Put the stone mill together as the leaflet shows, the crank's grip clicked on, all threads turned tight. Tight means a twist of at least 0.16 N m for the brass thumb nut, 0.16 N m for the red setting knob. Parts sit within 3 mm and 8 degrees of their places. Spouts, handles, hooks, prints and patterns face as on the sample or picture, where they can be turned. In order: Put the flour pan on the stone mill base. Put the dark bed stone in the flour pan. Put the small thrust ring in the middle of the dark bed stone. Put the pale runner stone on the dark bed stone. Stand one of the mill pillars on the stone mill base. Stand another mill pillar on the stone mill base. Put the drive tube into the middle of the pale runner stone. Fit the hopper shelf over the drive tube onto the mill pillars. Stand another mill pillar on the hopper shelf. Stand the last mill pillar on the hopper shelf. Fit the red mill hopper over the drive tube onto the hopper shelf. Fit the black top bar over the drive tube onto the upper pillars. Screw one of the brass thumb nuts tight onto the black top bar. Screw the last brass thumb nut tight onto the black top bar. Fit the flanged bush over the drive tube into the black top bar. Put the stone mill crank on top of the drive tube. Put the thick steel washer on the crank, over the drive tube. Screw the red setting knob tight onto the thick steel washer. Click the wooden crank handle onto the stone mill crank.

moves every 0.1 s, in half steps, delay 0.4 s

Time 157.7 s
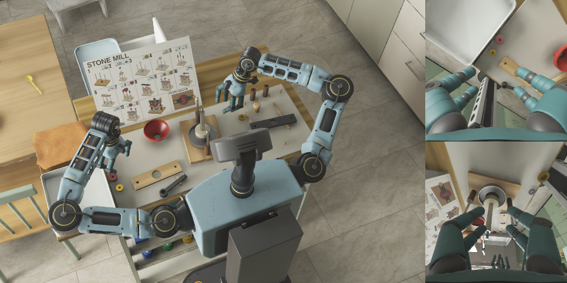C556 R515855528468593484555504417036t519474631i519526631m481526631r481474631e602810504 L419867471499600500535501594061t519539622i519461622m481461622r481539622e396822399

R598468509514428488500 L549588517502430501500
R598468508516428488500 L544576514502438501500
R598468508518428491500 L532556510503452499500
R599466506519430493500 L522536505501468498500
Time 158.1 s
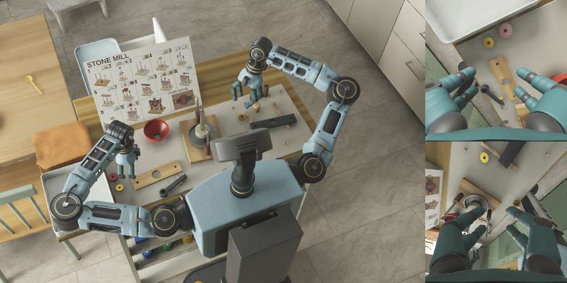C556 R532850530484597481585504447036t519474631i519526631m481526631r481474631e606810501 L428884474500600499489501599061t519539622i519461622m481461622r481539622e396823405

R599468506518430495500 L510518501501482498500
R597468505518430495500
R591470505518434497500 L501502498502498501500
R580474504515442498500
